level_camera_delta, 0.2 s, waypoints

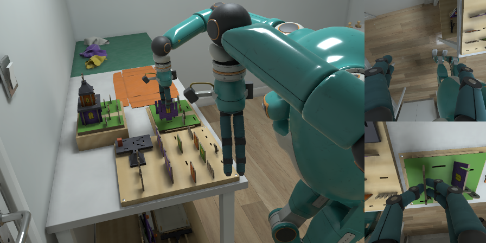R -100 549 1158, 0 100 4, -22 -4 97, 0, tips 0 -8 145, 12 7 147, -12 7 146. L 68 359 548, 0 100 0, 1 0 100, 126, tips 0 75 145, 12 -74 147, -12 -74 147. Base. Camera 631, -4 48 88, 100 7 0

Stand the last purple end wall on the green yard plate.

R499504501499499499500t500518490i500486493m500486493 B500500500
